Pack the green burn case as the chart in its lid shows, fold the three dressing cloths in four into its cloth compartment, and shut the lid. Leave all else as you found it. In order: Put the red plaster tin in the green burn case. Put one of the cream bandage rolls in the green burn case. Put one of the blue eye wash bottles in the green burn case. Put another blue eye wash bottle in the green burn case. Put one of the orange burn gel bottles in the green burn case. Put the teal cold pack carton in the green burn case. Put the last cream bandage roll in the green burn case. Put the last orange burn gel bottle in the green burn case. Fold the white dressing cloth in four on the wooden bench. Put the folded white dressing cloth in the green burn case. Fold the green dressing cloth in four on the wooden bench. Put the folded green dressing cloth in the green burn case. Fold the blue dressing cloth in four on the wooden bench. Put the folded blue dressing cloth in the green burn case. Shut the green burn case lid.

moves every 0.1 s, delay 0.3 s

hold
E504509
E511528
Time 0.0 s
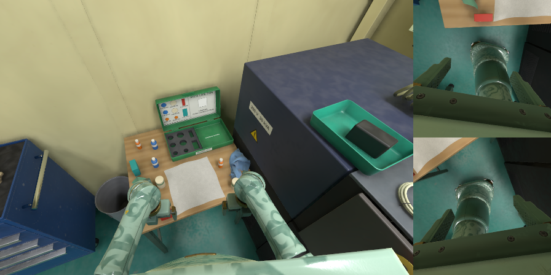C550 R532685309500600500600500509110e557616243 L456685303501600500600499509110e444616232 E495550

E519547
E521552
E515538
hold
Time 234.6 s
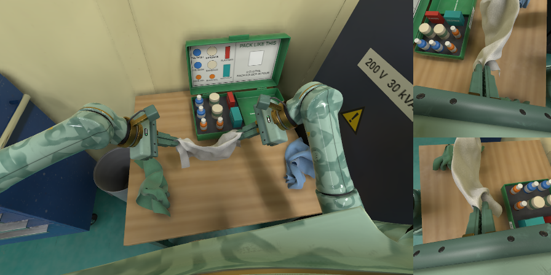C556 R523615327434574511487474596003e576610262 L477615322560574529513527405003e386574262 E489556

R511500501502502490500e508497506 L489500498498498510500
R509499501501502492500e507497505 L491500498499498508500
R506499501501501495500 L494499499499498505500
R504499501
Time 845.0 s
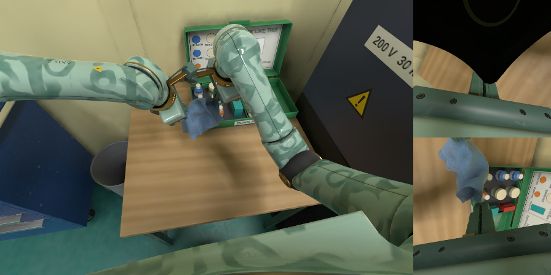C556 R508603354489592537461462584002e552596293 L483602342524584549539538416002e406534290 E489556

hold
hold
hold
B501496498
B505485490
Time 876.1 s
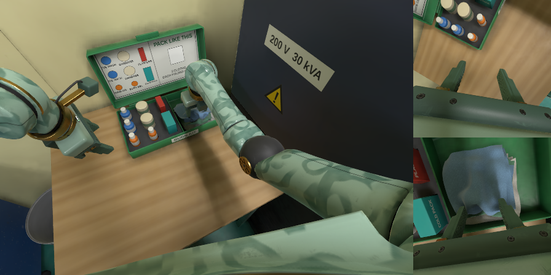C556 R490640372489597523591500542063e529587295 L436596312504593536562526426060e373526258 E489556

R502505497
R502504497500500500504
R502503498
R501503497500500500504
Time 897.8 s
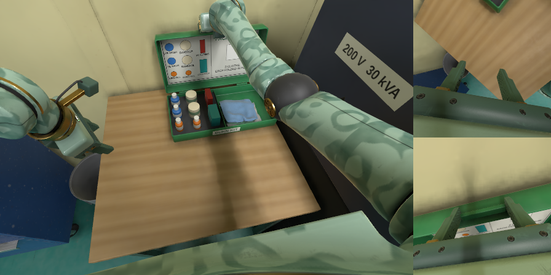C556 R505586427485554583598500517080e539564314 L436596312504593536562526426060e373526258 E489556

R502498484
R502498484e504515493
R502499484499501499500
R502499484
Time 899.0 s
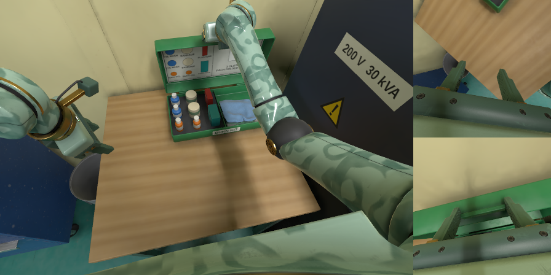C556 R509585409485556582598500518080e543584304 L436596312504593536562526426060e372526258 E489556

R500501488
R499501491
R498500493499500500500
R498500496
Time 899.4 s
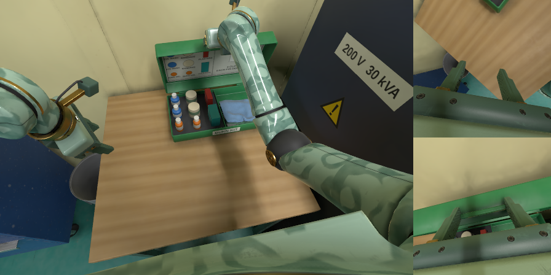C556 R510586403485556581598500518080e544588300 L436596312504593536562526426060e372526258 E489556

hold
hold
R498499497
R499500495
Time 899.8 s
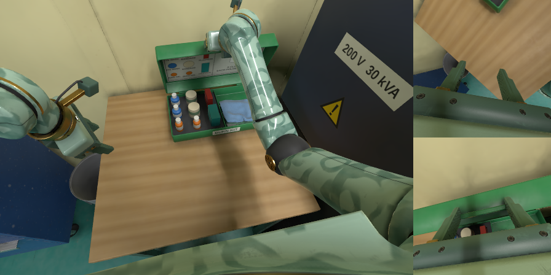C556 R510587400486557581598500517080e544590298 L436596312504593536562526426060e372526258 E489556

R500501491500499500500
R501502488
R502504485499499500500
R503505483499499500500
R503506482
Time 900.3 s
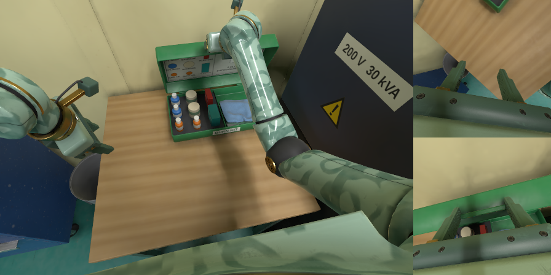C556 R511587399485557581598500518080e544591297 L436596312504593536562526426060e373526258 E489556

R503506483499500500500
R503507483e504509489
R503507483
R503508483499501500500
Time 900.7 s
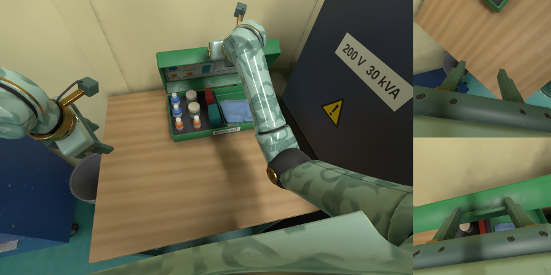C556 R512589392484557580598500519080e545596292 L436596312504593536562526426060e373526258 E489556

R503508484498501500500
R503509484498501500505
R503510484
R503510484
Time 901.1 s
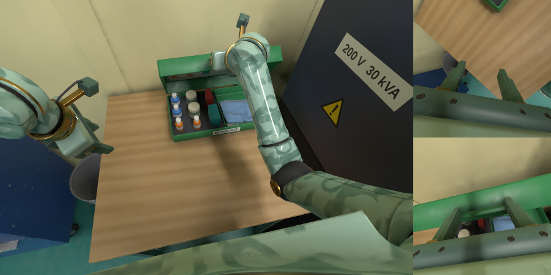C556 R513593386484558580598500520080e547600287 L436597312504593536562526426060e373526258 E489556

R503510485
R503511486
R503511486498501500500
R503512486
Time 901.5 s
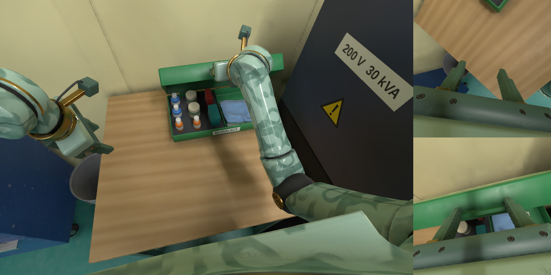C556 R515598379484559579598499520080e549605279 L436597312504593536562526426060e373526258 E489556

R503512487
R503513486
R502514487
R502514488498501500500
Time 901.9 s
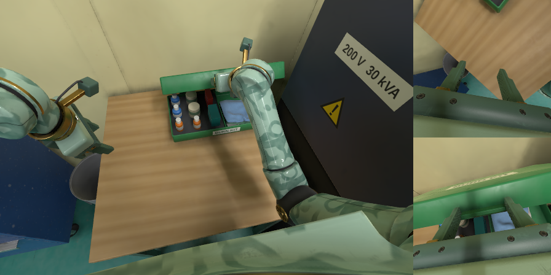C556 R516602374484560578598499520080e550607275 L436597312504593536562526426060e373526258 E489556

R502514488
R502512490
R502510491
R501508493
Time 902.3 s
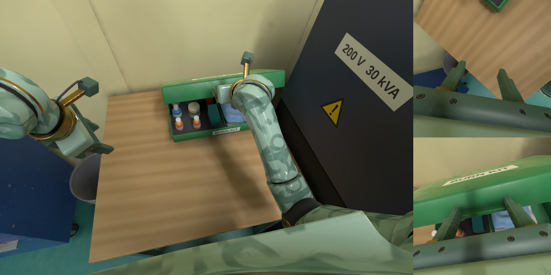C556 R517608369484561578598499520080e553610269 L436596312504593536562526426060e372526258 E489556

R501505495499501500500
hold
hold
R500499499
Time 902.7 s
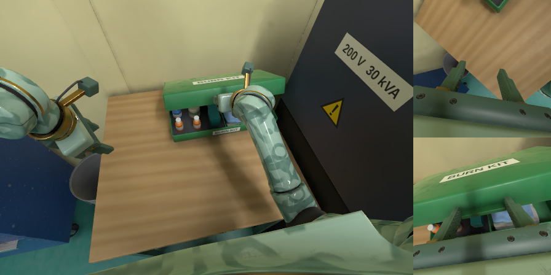C556 R517612365484561578598500520080e555611265 L436597312504593536562526426060e373526258 E489556

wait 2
R500500498
R500502497
R501506495
R501509494
R501512492
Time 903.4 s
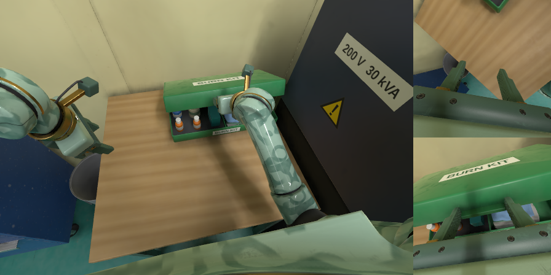C556 R518613365484561578598500520080e555611264 L436597312504593536562526426060e373526258 E489556

R501514492e504502493
R501515493498501499500e504502494
R501516493e503502493
R501516494497501499500e501501493
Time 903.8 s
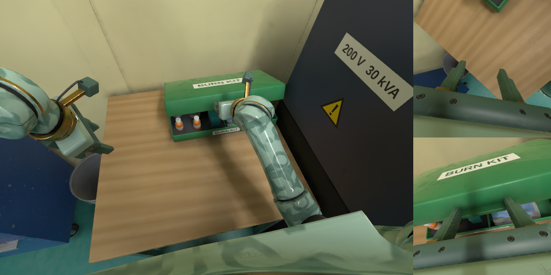C556 R518617362484561578598500520080e557612261 L436597312504593536562526426060e373526258 E489556

R501517494e501501493
R501517495e501501494
R500517496e501501495
R500517497
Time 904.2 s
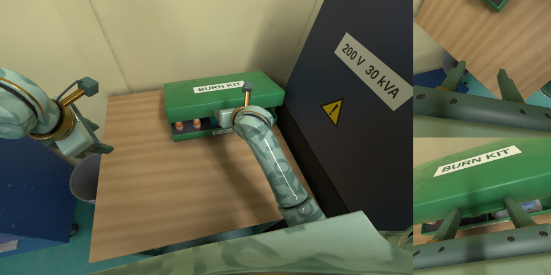C556 R519624359484562577598501520080e561613257 L436596312504593536562526426060e372526258 E489556

R500516498
R500515498497502499500
R500514499
R499511500
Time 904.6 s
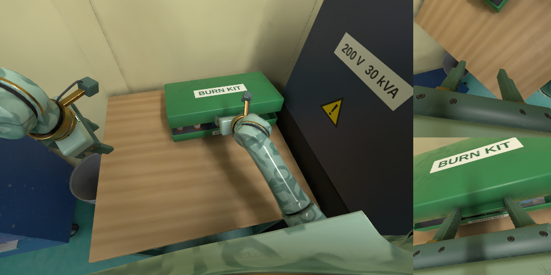C556 R519630357484562577598501521080e563613255 L436596312504593536562526426060e372526259 E489556

R500510501
R499508501
R499508502
R499505502
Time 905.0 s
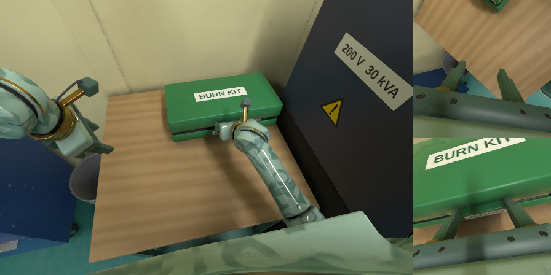C556 R519635356484563576598500521080e563613254 L436596312504593536562526426060e372526258 E489556

R499503502
hold
hold
hold
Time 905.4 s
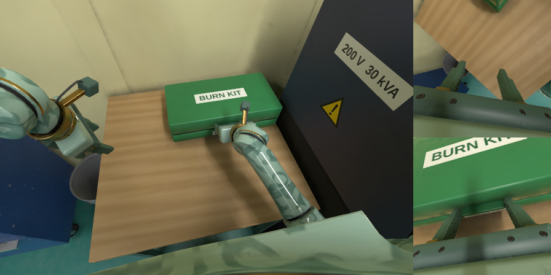C556 R519637356484564576598500521080e564613253 L436596312504593536562526426060e372526258 E489556

hold
R499500502
hold
R499501501
R499500500
R500501500
R500501499
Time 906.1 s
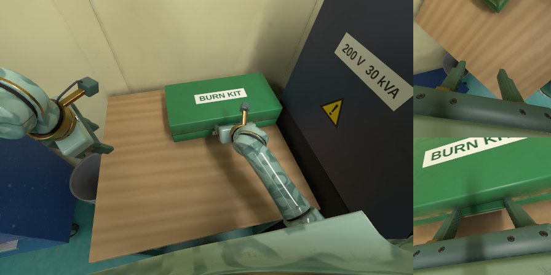C556 R519638356484564575598500521080e564613253 L436596312504593536562526426060e372526258 E489556

R500501499
R499501499
R499502499
hold
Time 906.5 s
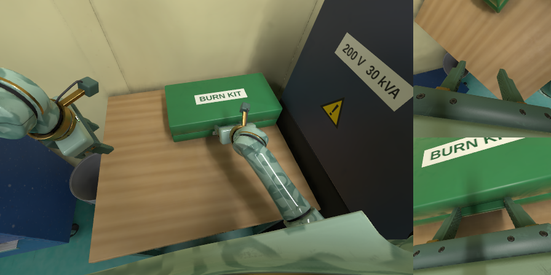C556 R520639355484564575598500521080e564613252 L436596312504593536562526426060e373526258 E489556

R500503499
hold
R500504499
R500504499498501501500
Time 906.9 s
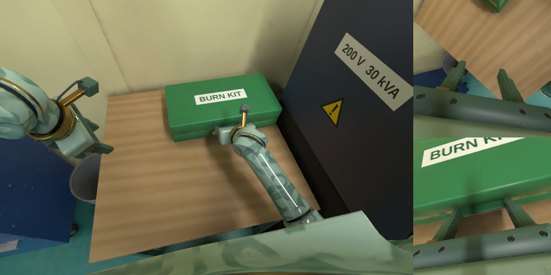C556 R519639355485563576598499520080e564613252 L436596312504593536562526426060e373526258 E489556

hold
hold
R500503499499501501490
hold
hold
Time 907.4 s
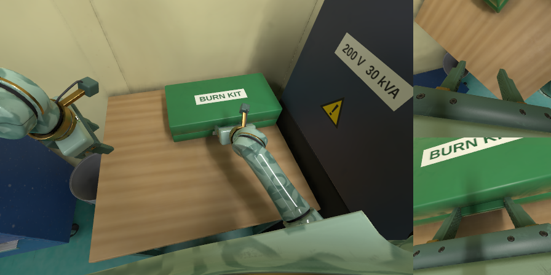C556 R520639355485563576598499520080e564613252 L436596312504593536562526426060e373526258 E489556

hold
hold
R500502498
R500502498498501501511
R500501498
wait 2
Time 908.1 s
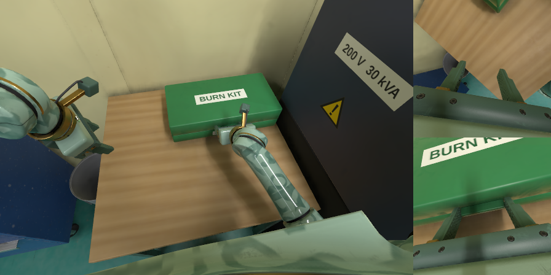C556 R520639355485563576598499520082e564613252 L436596312504593536562526426060e373526258 E489556

R500499500500500500509
R500499499
R501498498
R501498495
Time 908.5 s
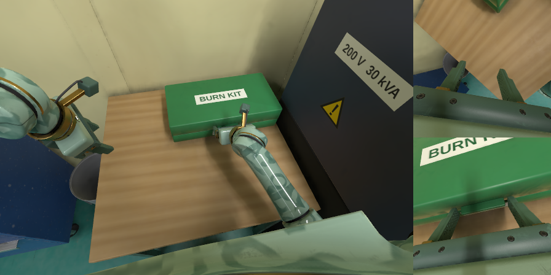C556 R520640355485565575598500519100e563614252 L436596312504593536562526426060e373526258 E489556

R502497492
R502496489
R503495486
R503494484
